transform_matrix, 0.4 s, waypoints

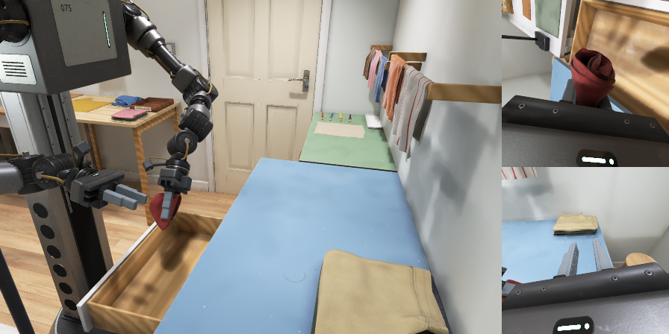R 442 -314 1050, 98 -4 -20, 0 -98 19, 27. L 422 -169 916, 6 -66 -75, -6 74 -67, 22. Base. Camera 839 -821 1410, -24 87 -42, 96 27 0
right matrix: 0.205 0.003 0.979 0.442 0.185 -0.982 -0.036 -0.314 0.961 0.188 -0.202 1.050; gripper: 0.027
left matrix: -0.997 -0.060 0.055 0.422 -0.081 0.744 -0.663 -0.169 -0.001 -0.665 -0.747 0.916; gripper: 0.022
base: 0.000 0.000 0.000

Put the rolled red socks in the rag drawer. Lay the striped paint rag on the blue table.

right matrix: 0.028 -0.003 1.000 0.524 0.612 -0.790 -0.020 -0.308 0.790 0.613 -0.021 1.106
left matrix: -0.999 -0.026 0.037 0.390 -0.045 0.667 -0.744 -0.209 -0.005 -0.744 -0.668 0.870
